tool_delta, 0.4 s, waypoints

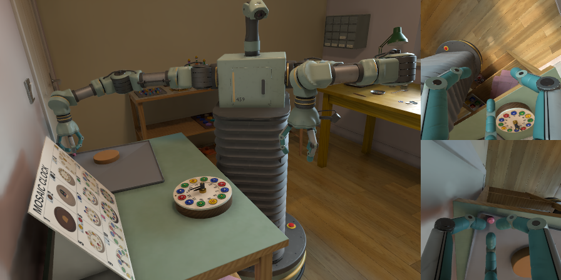R -667 540 1238, 0 100 0, 100 0 6, 20, tips 0 -18 133, 16 9 133, -16 9 132. L 266 421 861, 0 100 0, 24 0 -97, 80, tips 0 48 147, 42 -24 147, -41 -24 146. Base. Camera 1368, -2 39 92, 100 6 0

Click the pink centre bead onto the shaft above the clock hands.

R501500511500500520491t500503500i497498500m503498500 L500500500500500500501t500500500i500500500m500501500 B500500500
